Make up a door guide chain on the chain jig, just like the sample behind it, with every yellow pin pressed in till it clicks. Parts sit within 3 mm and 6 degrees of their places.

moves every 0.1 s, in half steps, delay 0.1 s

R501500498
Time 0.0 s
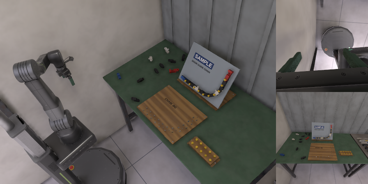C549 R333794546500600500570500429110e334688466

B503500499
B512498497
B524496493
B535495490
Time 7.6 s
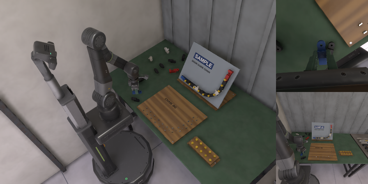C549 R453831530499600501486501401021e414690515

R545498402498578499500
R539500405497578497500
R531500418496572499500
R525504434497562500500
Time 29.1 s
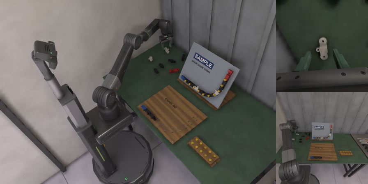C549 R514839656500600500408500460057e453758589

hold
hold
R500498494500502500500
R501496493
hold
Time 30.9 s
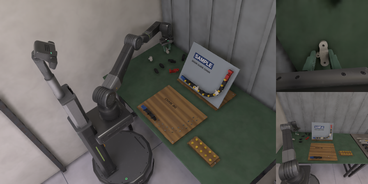C549 R515845655499600500408500460031e454760589

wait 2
R500486497
R500472497
R498452493
R496440483
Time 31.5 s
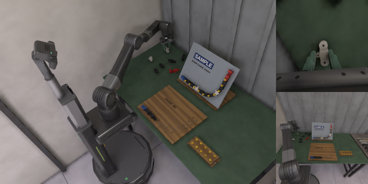C549 R515841655500600500408500460031e454759589

R493444462
R489462436
R483480406500498500500
R477490383
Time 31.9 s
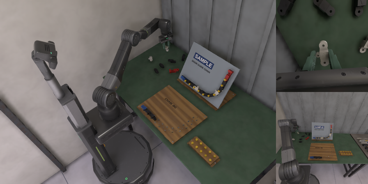C549 R512831643500600501408500460031e452740580

R476496369498498499500
R475498366497496500500
R474500364499496502500
R474498364499496502500
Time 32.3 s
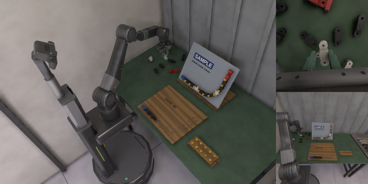C549 R508831618500600500409500458031e449725568

R474498364499496502500
R474498364500494500500
R474498364500494500500
R474498364497494500500
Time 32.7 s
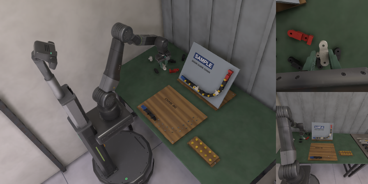C549 R503831590500600501411500455031e446712553

R474500367497492500500
R474498367500492500500
R475498366500492500500
R475498366497494500500
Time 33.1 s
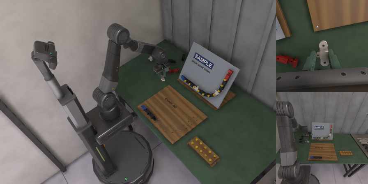C549 R497831558500600501414500449031e442702535

R475500366497494500500
R474498367498494499500
R473498366500494500500
R474498364499494502500
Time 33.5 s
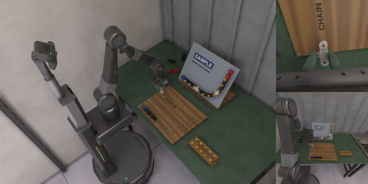C549 R493831533500600501416500446031e440698525

R475500366497496500500
R477500367497496500500
R477498367
R477498370498498499500
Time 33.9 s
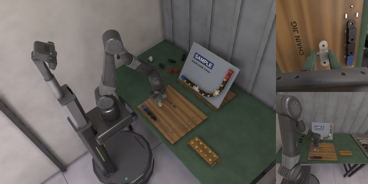C549 R488831504499600501418500443031e438695512

R478502384498498499500
R481508402497498500500
R488520431
R495530459
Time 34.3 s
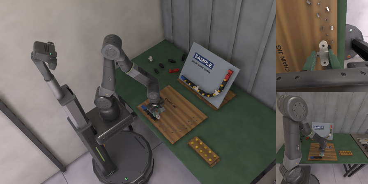C549 R483832481500600501419500442031e438695501

R500530482
R501522496
R499510502
hold
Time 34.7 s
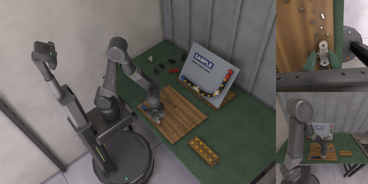C549 R483838477500600500419500442031e444698498

hold
hold
hold
R499500504
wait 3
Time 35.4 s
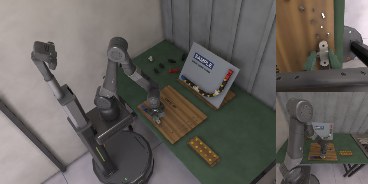C549 R483838478500600500419500442031e445698498

R497506500500498500500
R496512502
R497514503
R499512502
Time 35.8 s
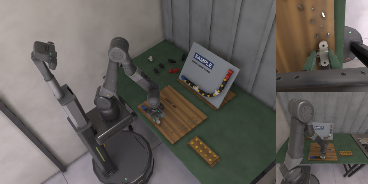C549 R483840478500600500419500441031e446698498

R499508502
R497504500500500500513
R499502502
hold
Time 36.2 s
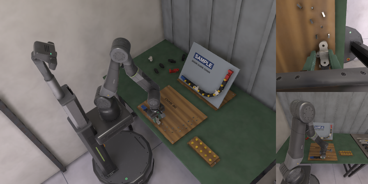C549 R483842478500600500419500441031e448699498

hold
hold
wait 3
R497488500
R497476503
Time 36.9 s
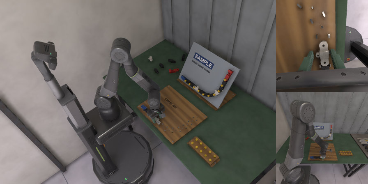C549 R483842478499600500419500441044e449700498

R499462510500496500500
R503456524500492500500
R508468552500484500500
R513484577500476500500
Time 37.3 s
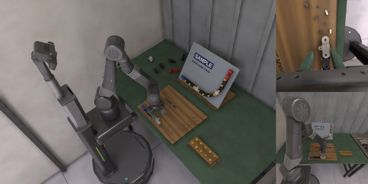C549 R484834481500600500422500438044e441696500

R519496603500464500500
R525498621501456498500
R530500631501450498500
R533500631501446498500
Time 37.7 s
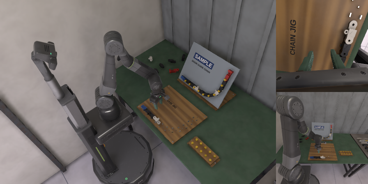C549 R489833508500600499446499416044e440696513

R536500631502444501500
R538500630502444501500
R541500630503444500500
R544500627503444500500
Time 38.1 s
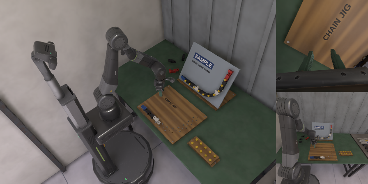C549 R497833535500600499484499401044e443700525

R547500627503444500500
R549500627501444498500
R554500625501444498500
R556498622502444501500
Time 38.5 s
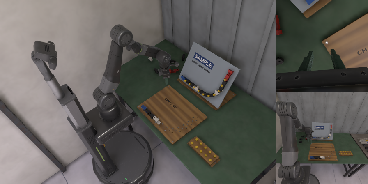C549 R507833562500600499525499403044e449706539

R557498620502444501500
R559500619501446498500
R563500617501446498500
R566498617503444500500
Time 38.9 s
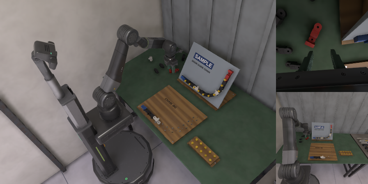C549 R518833585500600499557500418044e454714549

R568498614503444500500
R568500611501446498500
R569502607501452498500
R567504600501458498500
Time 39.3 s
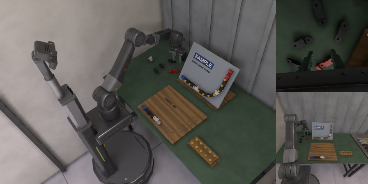C549 R533833610500600500585500447044e462731563

R557514581501466498500
R544524559501476498500
R527524533501486498500
R513518516
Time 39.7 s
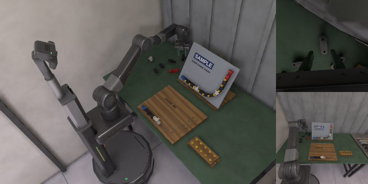C549 R544837626500600499595500468044e470753573

R505508504
hold
hold
hold
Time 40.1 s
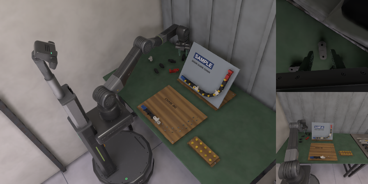C549 R545839627500600500595500469044e471758575

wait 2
R498498496
hold
R498496496
hold
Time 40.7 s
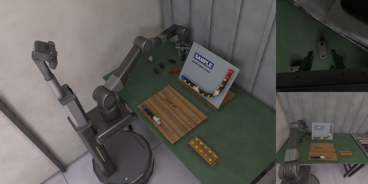C549 R545839627500600500595500469044e471757575

hold
hold
R500514497
R501526496500500500486
R501530496
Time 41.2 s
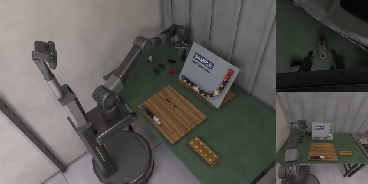C549 R545840627500600500595500469044e471757575

R500522497
R498512499
hold
hold
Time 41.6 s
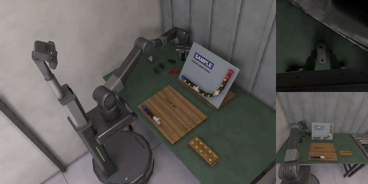C549 R545845626500600500595500469030e472760575

R498498499500500500482
hold
hold
hold
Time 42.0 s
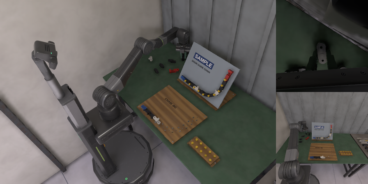C549 R545845626500600500595500469021e472760575

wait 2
R498486499
R497472497
R494450495
R485438490500498500500
R466444476500496500500
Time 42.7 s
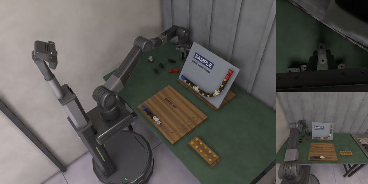C549 R545840626500600500595500469021e471757575

R446464456500494500500
R426480429500490500500
R416492407499488502500
R416496392499486502500
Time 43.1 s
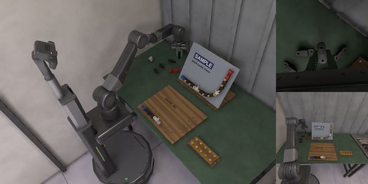C549 R535831617500600500596500473021e464737568

R424498382499484502500
R431498375499480502500
R436500372499476502500
R443500370500474500500
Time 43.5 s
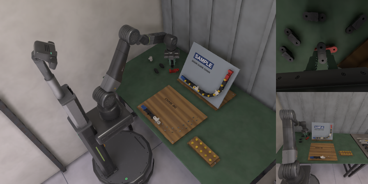C549 R517831590500600500599500487021e452714550

R449498369500472500500
R453498367499470502500
R457498366499470502500
R460500365499470502500
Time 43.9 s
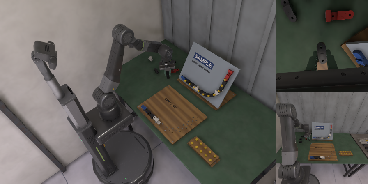C549 R508831565500600501600500506021e448706539

R463500365498470499500
R466498365498470499500
R467498364497472500500
R470498363497472500500
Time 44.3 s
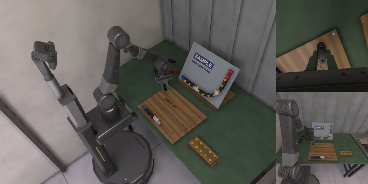C549 R500831537500600501596500528021e444700525

R472498363500474500500
R474498362500476500500
R475500360497480500500
R477500361497482500500
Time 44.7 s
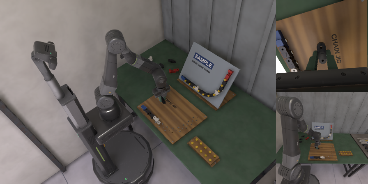C549 R494831507500600501589500546021e441696512

R480500364497484500500
R482502377497488500500
R485506395497490500500
R490518426
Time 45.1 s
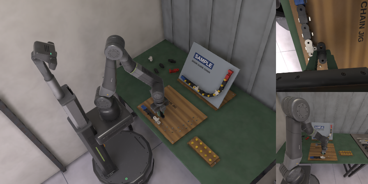C549 R489832477500600501583500556021e442697497

R495530454497496500500
R500530479
R500522494
hold
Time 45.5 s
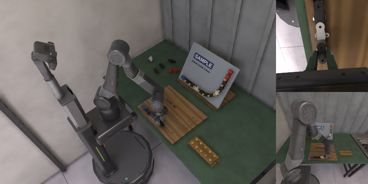C549 R488837468499600500581501559021e447699493

R499502502
hold
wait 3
R499500504
hold
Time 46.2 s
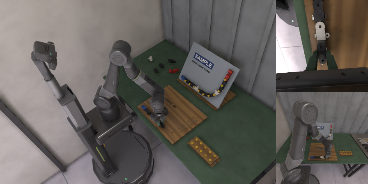C549 R488838468500600500581501559021e448700493

hold
hold
R497506503
R497512503501502498500
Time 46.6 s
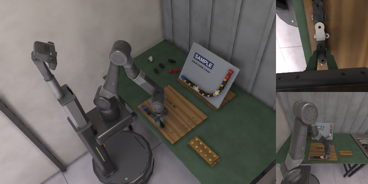C549 R488839468500600500581501559021e449700493

R497514503
R497510500500500500500
R497508500
R499506502500500500513
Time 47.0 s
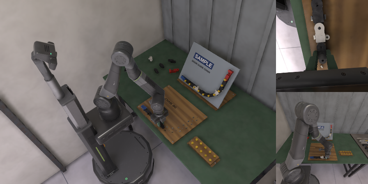C549 R488841468500600500581500558021e451701493

hold
hold
hold
hold
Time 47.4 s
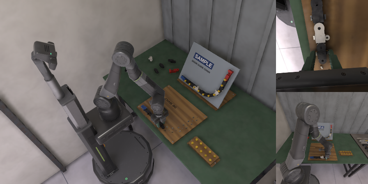C549 R488842468500600500581500558034e452702492

hold
R499488502
R497476503500500500512
R497462510
R497456521
R499468547500502500500
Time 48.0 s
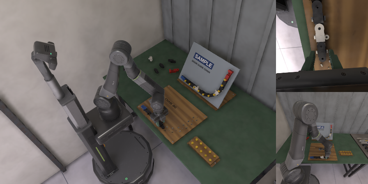C549 R488837469500600500581500558045e447699494

R498484572
R499494599500504500500
R501498619500504500500
R499500631500506500500
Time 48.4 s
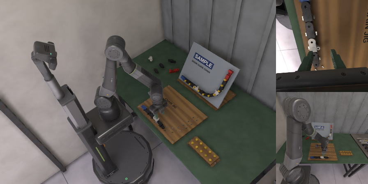C549 R488833487500600500583500556046e441696505

R499498633501506498500
R497498632503508500500
R497500632503508500500
R500500632502510501500
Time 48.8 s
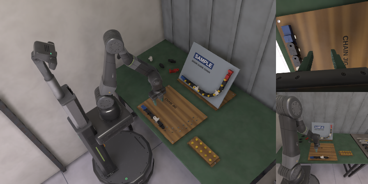C549 R488833511500600499585500553046e439696514

R500500632502510501500
R499500633503510500500
R499500633501510498500
R500498632501510498500
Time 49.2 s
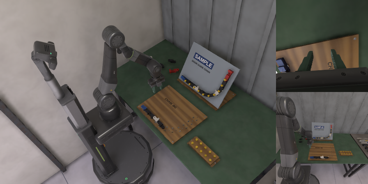C549 R488833539500600499589501546046e437697526

R500500632503510500500
R500500632503508500500
R500500632502506501500
R501500628502506501500
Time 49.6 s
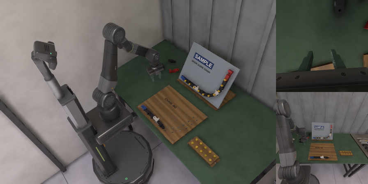C549 R487833570500600499592500540046e437703543

R501504619
R500516595503504500500
R500524571
R500524540
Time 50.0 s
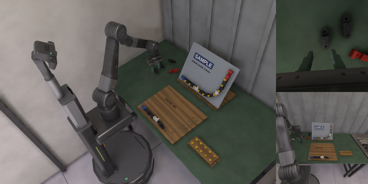C549 R487835592500600499593500537046e438708553

R500518518
R499510504
hold
R500498497500500500500
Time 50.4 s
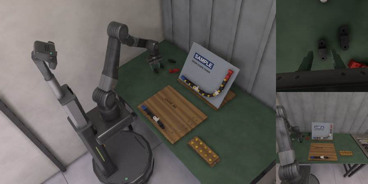C549 R487839598500600500593500537046e439711558

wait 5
R500498497
hold
R500498497
hold
hold
R500512497
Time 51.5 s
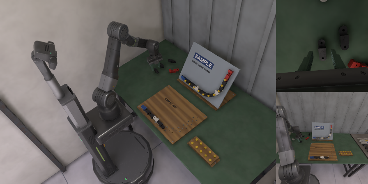C549 R487839597500600500593500537046e439711557

R501526496500500500484
R501530496
R500524497
R498512499
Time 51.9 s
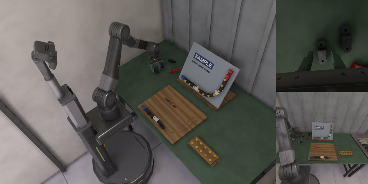C549 R488844597500600500593501537046e441714560

hold
hold
R498498499500500500482
hold
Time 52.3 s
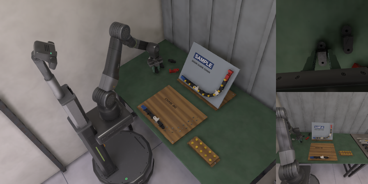C549 R488845597500600500593500537022e441714560

hold
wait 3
R500488497
R500474497
R500452494501504498500
